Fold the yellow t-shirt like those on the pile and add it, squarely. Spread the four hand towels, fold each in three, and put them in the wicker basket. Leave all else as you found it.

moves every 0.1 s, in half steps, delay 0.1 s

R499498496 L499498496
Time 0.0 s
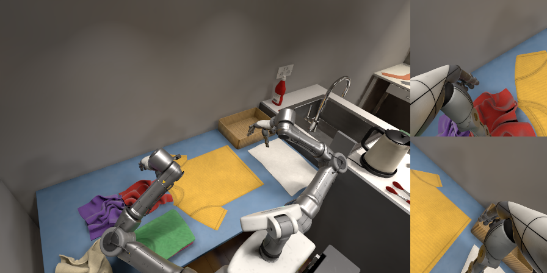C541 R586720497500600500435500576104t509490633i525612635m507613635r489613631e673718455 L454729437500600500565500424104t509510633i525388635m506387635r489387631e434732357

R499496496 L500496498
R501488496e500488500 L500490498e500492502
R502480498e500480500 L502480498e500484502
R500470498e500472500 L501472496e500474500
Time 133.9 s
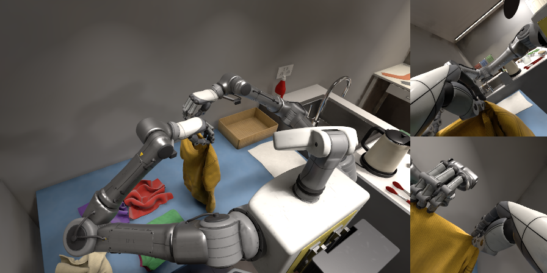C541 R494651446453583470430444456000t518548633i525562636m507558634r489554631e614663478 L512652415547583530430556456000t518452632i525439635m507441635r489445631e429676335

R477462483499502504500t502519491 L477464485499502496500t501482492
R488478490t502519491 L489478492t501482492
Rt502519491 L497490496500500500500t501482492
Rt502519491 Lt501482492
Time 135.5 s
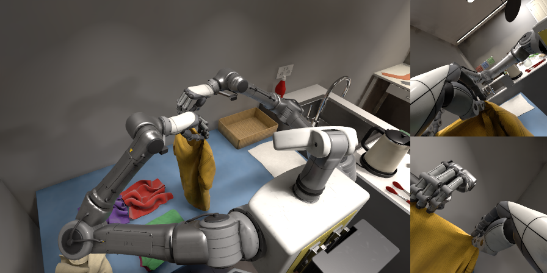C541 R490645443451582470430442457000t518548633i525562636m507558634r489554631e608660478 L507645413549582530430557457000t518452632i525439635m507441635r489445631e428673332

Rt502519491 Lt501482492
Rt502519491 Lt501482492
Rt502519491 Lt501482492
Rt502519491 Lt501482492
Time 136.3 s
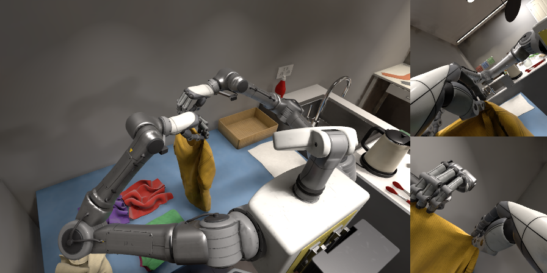C541 R490645443451582470430442457000t518548633i525562636m507558634r489554631e608660478 L507645413549582530430557457000t518452632i525439635m507441635r489445631e428673332

Rt502519491 Lt501482492
Rt502519491 Lt501482492
Rt502519491 Lt501482492
Rt502519491 Lt501482492
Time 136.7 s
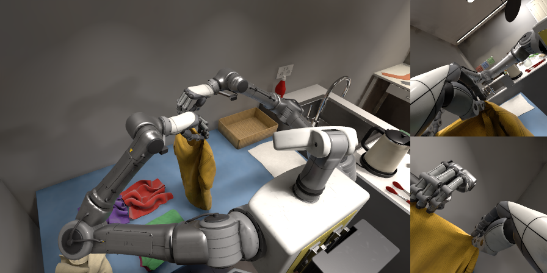C541 R490645443451582470430442457000t518548633i525562636m507558634r489554631e608660478 L507645413549582530430557457000t518452632i525439635m507441635r489445631e428673332

Rt502519491 Lt501482492
Rt502519491 Lt501482492
Rt502519491 Lt501482492
Rt502519491 Lt501482492
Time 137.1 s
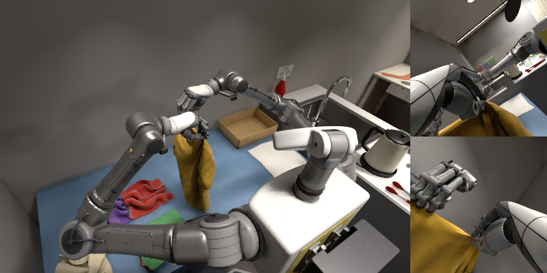C541 R490645443451582470430442457000t518548633i525562636m507558634r489554631e608660478 L507645413549582530430557457000t518452632i525439635m507441635r489445631e428673332

Rt502519491 Lt501482492
Rt502519491 Lt501482492
Rt502519491 Lt501482492
Rt502519491 Lt501482492
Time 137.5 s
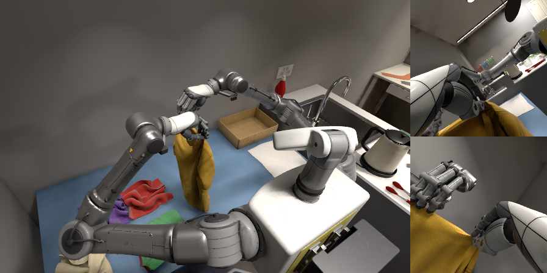C541 R490645443451582470430442457000t518548633i525562636m507558634r489554631e608660478 L507645413549582530430557457000t518452632i525439635m507441635r489445631e428673332

Rt502519491 Lt501482492
Rt502519491 Lt501482492
Rt502519491 Lt501482492
Rt502519491 Lt501482492
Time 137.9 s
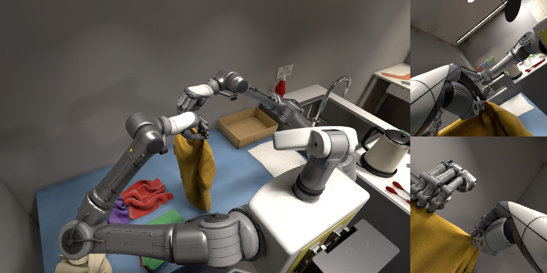C541 R490645443451582470430442457000t518548633i525562636m507558634r489554631e608660478 L507645413549582530430557457000t518452632i525439635m507441635r489445631e428673332

Rt502519491 Lt501482492
Rt502519491 Lt501482492
Rt502519491 Lt501482492
Rt502519491 Lt501482492
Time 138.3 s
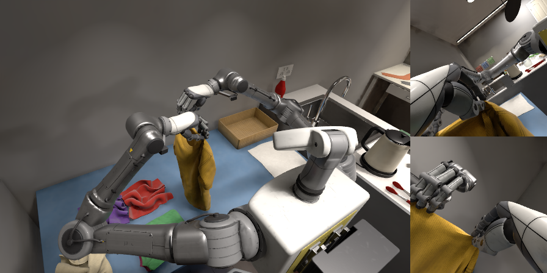C541 R490645443451582470430442457000t518548633i525562636m507558634r489554631e608660478 L507645413549582530430557457000t518452632i525439635m507441635r489445631e428673332

Rt502519491 Lt501482492
Rt502519491 Lt501482492
R507498503t502519491 L509498503t501482492
R516494512t502519491 L518496511t501482492
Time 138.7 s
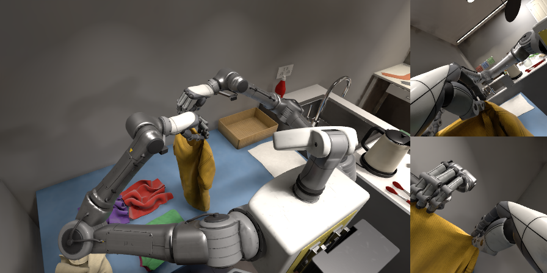C541 R490645444451582470430442457000t518548633i525562636m507558634r489554631e608660478 L508645413549582530430557457000t518452632i525439635m507441635r489445631e428673333

R530492526t502519491 L530492524t501482492
R545488540t502519491 L544488538t501482492
R554488548t502519491 L554486546t501482492
R556486550t502519491 L558486550t501482492
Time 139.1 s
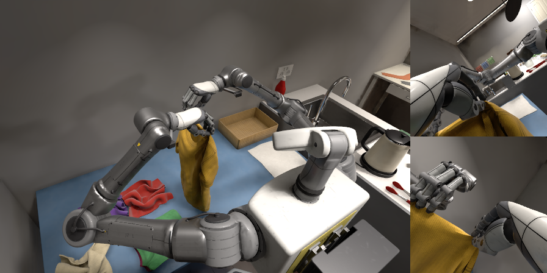C541 R496644450450582470430442457000t518548633i525562636m507558634r489554631e613660479 L514644419549582529430557457000t518452632i525439635m507441635r489445631e428671340

R554486548500498498500t502519491 L556486548t501482492
R554486548t502519491 L556488546t501482492
R554488548t502519491e535494501 L554488546t501482492
R554490548t502519491e536490500 L556488546t501482492
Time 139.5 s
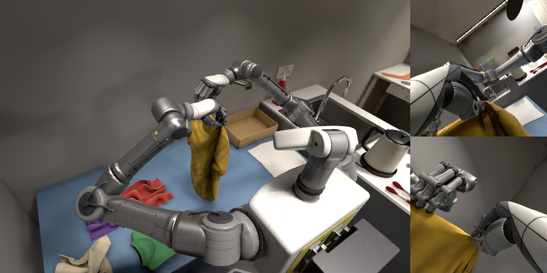C541 R507641461451582470430442457000t518548633i525562636m507558634r489554631e621661479 L525642430549582529430557457000t518452632i525439635m507441635r489445631e432667355

R556488548t502519491e530494499 L556488548t502482492
R554490548t502519491 L556492548t501482492
R554492548t502519491 L556492548t501482492
R554494548t502519491 L556494546t501482492
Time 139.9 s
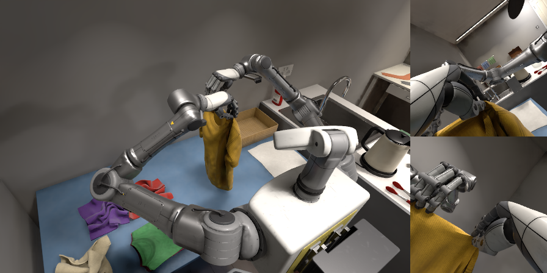C541 R519640471451582470431442457000t518548633i525562636m507558634r489554631e629660479 L537640441548583529430556457000t518452632i525439635m507441635r489445631e438664369

R554494546t502519491 L554494544t501482492
R554496546t502519491 L554496544t501482492
R554496546t502519491 L556498544t502482492
R554498546t502519491e522492497 L556498546t502482492
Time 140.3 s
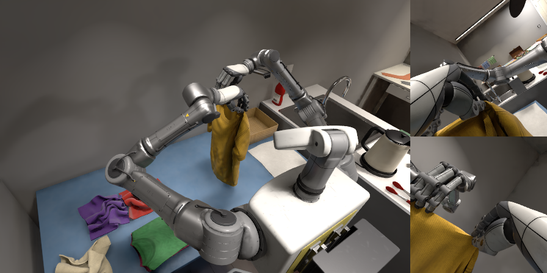C541 R530639482451582470431442457000t518548633i525562636m507558634r489554631e635660478 L548639451548583529430556457000t518452632i525439635m507441635r489445631e446662382

R554498546t502519491 L554498546t502482492
R554498546t502519491 L554498544t501482492
R554498544t502519491 L556498544t501482492
R554498544t502519491 L554496544t502482492
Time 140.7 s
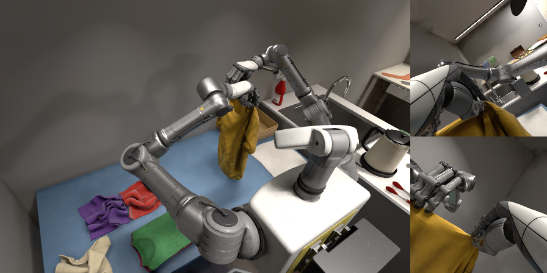C541 R542639492451582469431442457000t518548633i525562636m507558634r489554631e640659477 L560639462548583529430556457000t518452632i525439635m507441635r489445631e456660392

R554498544t502519491 L554496544t502482492
R554498544t502519491 L556498544t502482492
R554496544t502519491 L556498544t502482492
R554496544t502519491e502476502 L554498544t501482492
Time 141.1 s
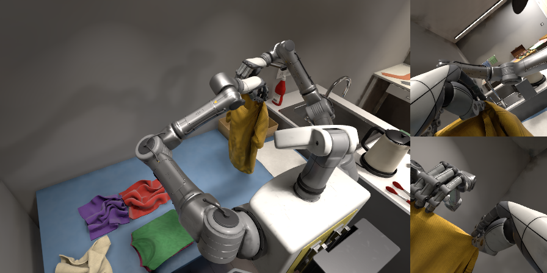C541 R553639503451581469431442457000t518548633i525562636m507558634r489554631e643657477 L571639472548583529430556457000t518452632i525439635m507441635r489445631e466657401

R554498544t502519491 L554498544t502482492
R554498544t502519491 L555496542t502482492
R554496544t502519491 L555496542t502482492
R553496542t502519491 L556498544t502482492e550464524
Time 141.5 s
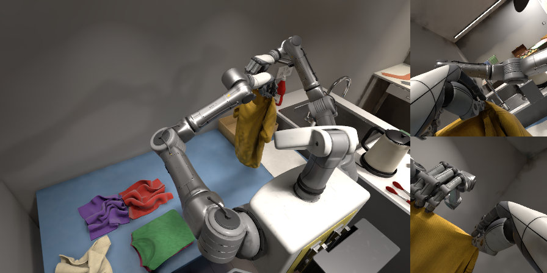C541 R565639513451581469431442457000t518548633i525562636m507558634r489554631e644653477 L583639482548583529430556457000t518452632i525439635m507441635r489445631e478654409

R549498539t502519491e486482502 L551498541t502482492e546462521
R539496530t502519491e479472505 L539496530t502482492e541478518
R525498518t502519491e481474505 L527498518t502482492e532494511
R511496504t502519491 Lt502482492
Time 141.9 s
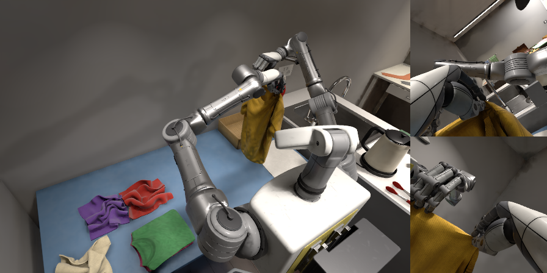C541 R575639522451581469431442457000t518548633i525562636m507558634r489554631e642648477 L593640491548583529430556457000t518452632i525439635m507441635r489445631e489648414

Rt502519491 L502496498t502482492
R497496494t502519491 L499496494t502482492
Rt502519491 Lt502482492
Rt502519491 Lt502482492
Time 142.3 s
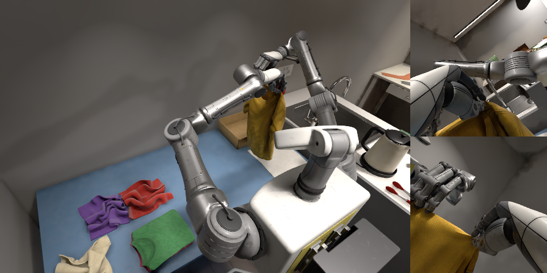C541 R575639522451582469430442457000t518548633i525562636m507558634r489554631e642647477 L593639491549582530430557457000t518452632i525439635m507441635r489445631e489647414

R497504494t502519491 L497504494t502482492
R493514491502500500500t502519491 L493514491t502482492
R486528486t502519491 L486528488t502482492
R477544483502500498500t502519491 L479542483500500502500t502482492
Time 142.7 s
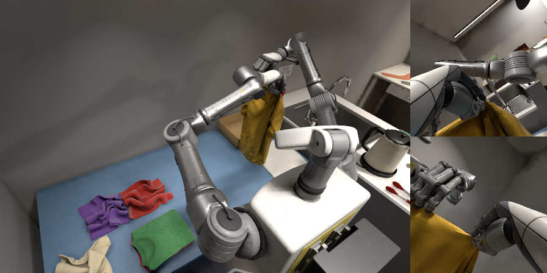C541 R575641522452582470430443457000t518548633i525562636m507558634r489554631e642648477 L593642491549582530430557457000t518452632i525439635m507441635r489445631e489649413

R473552480502502498500t502519491 L475550480498500502500t502482492
R470554478504502497500t502519491 L472552478498500502500t502482492
R472552476504500497500t502519491 L472550478t502482492
R470550476503500495500t502519491 L470550476498502502500t502482492
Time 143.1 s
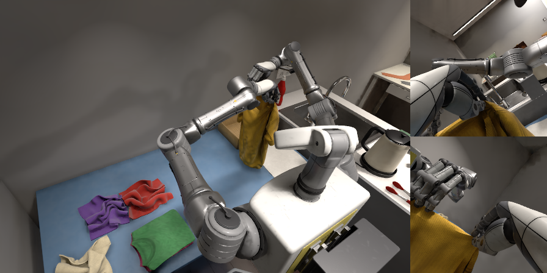C541 R569653518453584472429445456000t518548633i525562636m507558634r489554631e645657476 L587653487547583529429556456000t518452632i525439635m507441635r489445631e483657411

R466548475503500495500t502519491e496528499 L468550477t502482492
R464548475503500495500t502519491e496524499 L466548475498500502500t502482492
R464546475503500495500t502519491 L464546475499500504500t502482492
R463544473503500495500t502519491 L463546473497500505500t502482492
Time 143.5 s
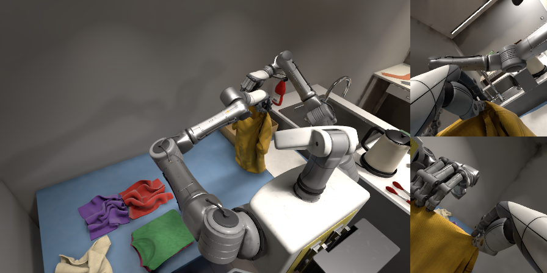C541 R562664514456586473427449455000t518548633i525562636m507558634r489554631e646663475 L580663483546584529429554456000t518452632i525439635m507441635r489445631e476665406

R461544472503500495500t502519491 L463546473t502482492
R459544472503500493500t502519491 L463544471498500502500t502482492
R459542472505500493500t502519491 L461544472498500502500t502482492
R459542472505502493500t502519491 L459544472496502503500t502482491
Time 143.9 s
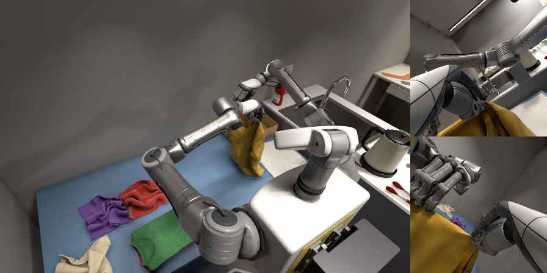C541 R553675508461589476425454453000t518548633i525562636m507558634r489554631e644670474 L571675477544585528428552455000t518452632i525439635m507441635r489445631e467673399

R459544470505502493500t502519491 L461544472496502503500t502482491
R457542472505500493500t502519491 L459544472t502482492
R457542472505500493500t502519491 L461544470498500502500t502481492
R457542470505500493500t502519491e478512501 L459544472499500504500t502481492
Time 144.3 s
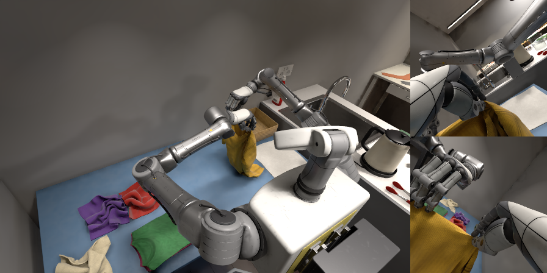C541 R544685503466592479422460452000t518548633i525562636m507558634r489554631e641675474 L563684472543586526427550455000t518452632i525439635m507441635r489445631e460679391

R459542470505500493500t502519491 L459544472499500504500t502481492
R459540472507500493500t502519491 L461544472496500503500t502482491i497515494m499507497
R459544472507500493500t502519491 L461544472496500503500t502482491r500501500
R459542472505500493500t502519491 L461544474499502504500t502482491
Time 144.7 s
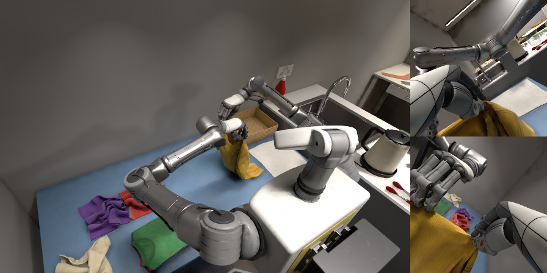C541 R536694498471594483420466450000t518548633i525562636m507558634r489554631e637678474 L554694467541588525426548454000t518452632i525439635m506441635r489445631e454683383

R459544472505500491500t502519491 L461544474499502504500t502481492
R459544472507500491500t502519491 L461544474496500503500t502481492
R459544472507500493500t502519491 L461546472496500503500t502481492
R459542472507502493500t502519491 L463544473499500504500t502481491
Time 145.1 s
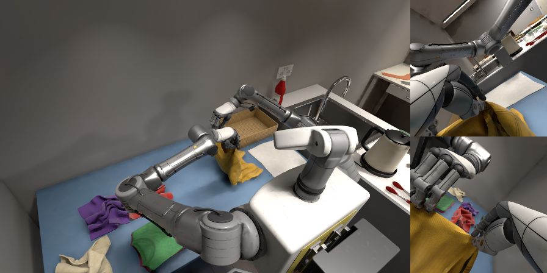C541 R527704492477596486418473449000t518548633i525562636m507558634r489554631e632682473 L546704462539589524424546453000t518452632i525439636m506441635r489445631e449686375

R461542472507502491500t502519491 L463544473497500505500t502481491i497516494
R459542474507500491500t502519491 L463544473497500505500t502481491
R459544474507500491500t502519491 L461546474t502481491
R459544472507500491500t502519491 L461544474499500504500t502481491m500507497
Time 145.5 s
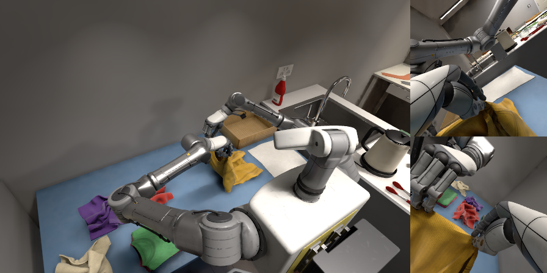C541 R520713488483598489417480449000t518548633i525562636m507558634r489554631e627684473 L539713457537590523423543453000t518452632i525439636m506441635r489445631e446688369

R459544470507500491500t502519491 L463544471497500505500t502481491
R459542472507500491500t502519491 L463544473t502481491
R459542474507500491500t502519491 L461546474498500502500t502481491r500501500e483498468
R459542474509500491500t502519491 L461544474499500504500t502480491
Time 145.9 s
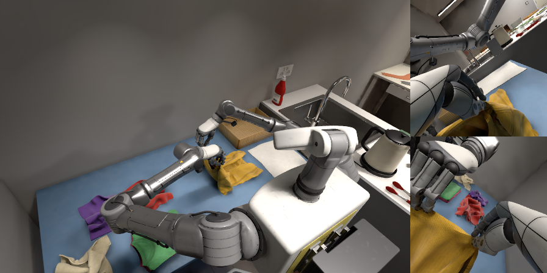C541 R511724482491599494415489448000t518548633i525562636m507558634r489554631e616688471 L530724451534591521422540452000t518452633i525439636m506441635r489445631e441689359

R459544472509500491500t502519491 L461544474497500505500t502480491
R459542472507500491500t502519491 L463544473t502480491
R459542472507500491500t502519491 L461542474498500502500t502480491
R459542472507500491500t502519491 L461542474498500502500t502480491
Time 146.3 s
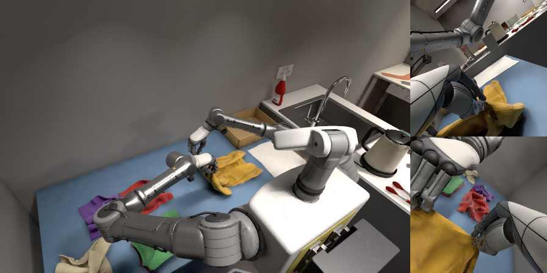C541 R503732478498600498415497447000t518548633i525562636m507558634r489554631e609690470 L522732447533592520422538451000t518452633i525439636m506441635r489446631e439690353

R459542472507500491500t502519491 L461542472498500502500t502480491
R459540472507502491500t502519491 L461542472498500502500t502480491
R459540472509500491500t502519491 L459540474498500502500t502480491
R459540472509500491500t502519491 L461542474498500502500t502480491
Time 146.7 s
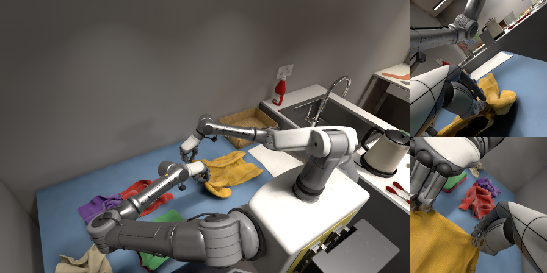C541 R494742472505600503415506448000t518548633i525562636m507558634r489554631e598692467 L513742441531593519421537451000t518452633i525439636m506441635r489446631e437691345

R459540472507500493500t502519491e440500479 L461542474498500502500t502480491
R459542472507500493500t502519491 L461542474498500502500t502480491
R459542474507500491500t502519491 L461542474t502480491
R459542474507500491500t502519491 L461544474t502480491
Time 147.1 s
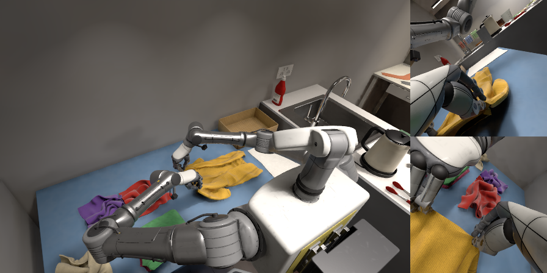C541 R484752466514599508416516448000t518548633i525562636m507558634r489554631e583693460 L503752435530593519421536451000t518452633i525439636m506441635r489446632e436693337

R461542474509500491500t502519491 L464542475t502480491
R463544473509500491500t502519491 L466544475t502480491
R466540477507500493500t502519491 L468542477t502480491
R473530482505500495500t502519491 L475532482t502480491
